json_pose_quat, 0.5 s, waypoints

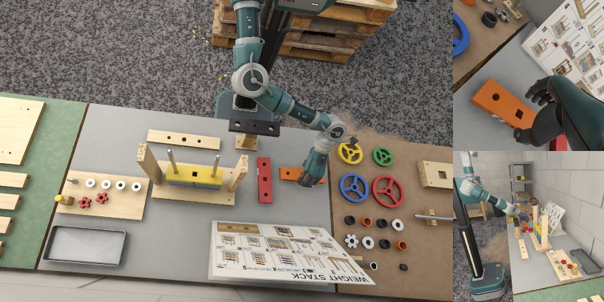R 514 176 44, 1 -16 -99, 100 2 1, 57, tips 15 11 124, 21 83 126, 4 83 125, -12 83 122, -28 85 109. Base. Camera 791 -202 933, -35 7 -93, -8 99 10
{"arm": {"position": [0.514, 0.176, 0.044], "rotation": [0.058, 0.700, 0.710, -0.053], "gripper": 0.057, "thumb": [0.015, 0.011, 0.124], "index": [0.021, 0.083, 0.126], "middle": [0.004, 0.083, 0.125], "ring": [-0.012, 0.083, 0.122], "little": [-0.028, 0.085, 0.109]}, "base": [0.000, 0.000, 0.000]}

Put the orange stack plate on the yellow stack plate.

{"arm": {"position": [0.514, 0.176, 0.016], "rotation": [0.057, 0.696, 0.713, -0.055], "index": [0.021, 0.084, 0.126], "middle": [0.004, 0.084, 0.125], "ring": [-0.012, 0.084, 0.122]}}
